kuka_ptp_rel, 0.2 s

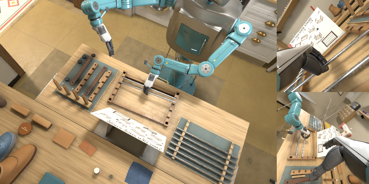R joints 100 44 -58 50 101 -98 -53, 571 -351 352, 0 0 -100, 42 91 0, 96, tips 15 -12 123, 21 106 124, 4 106 125. L joints 68 -7 -87 71 9 -89 89, 553 -68 70, 26 10 -96, -95 -16 -27, 7, tips 15 -35 124, 21 -57 125, 4 -58 125. Torso joints 344. Base. Camera 1100 150 1271, -38 -20 -90, -55 84 5

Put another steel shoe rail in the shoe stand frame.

R: PTP_REL {A1 0.00, A2 0.02, A3 0.00, A4 0.05, A5 0.01, A6 0.00, A7 0.03}
L: PTP_REL {A1 -0.41, A2 0.48, A3 0.02, A4 0.15, A5 -0.39, A6 0.75, A7 0.53}
L: GRIP(0.0)
